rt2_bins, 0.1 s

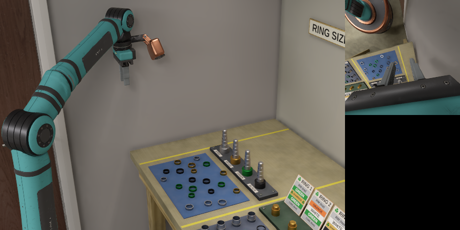R 455 378 340, 0 0 -100, 0 100 0, 38. Camera 71 -1310 999, 29 86 -43, 94 -33 -4

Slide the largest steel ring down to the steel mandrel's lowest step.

0 136 112 121 128 126 128 167
